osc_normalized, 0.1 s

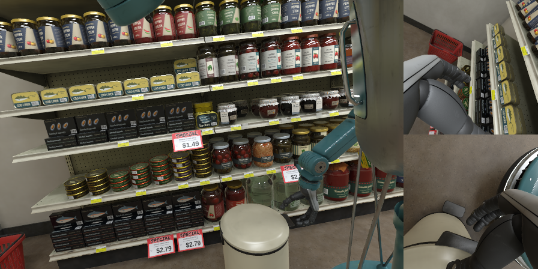R 332 -158 378, 67 26 -70, -65 -25 -72, 61, tips 15 9 125, 21 85 125, 4 85 125. L 594 78 1112, 68 -66 -32, -52 -74 42, 96, tips 15 12 123, 21 -106 124, 4 -106 125. Camera 158 509 872, 63 -74 -23, -78 -62 -12

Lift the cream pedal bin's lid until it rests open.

[0.041, 0.017, -0.014, 0.000, 0.000, 0.000, -0.29, 0.000, 0.000, 0.000, 0.000, 0.000, 0.000, 0.000, 0.000, 0.000, 0.000, 0.000, 0.000, 0.000, 0.000, 0.000, -1.00, 0.000, 0.000, 0.000, 0.000, 0.000, 0.000, 0.000, 0.000, 0.000]
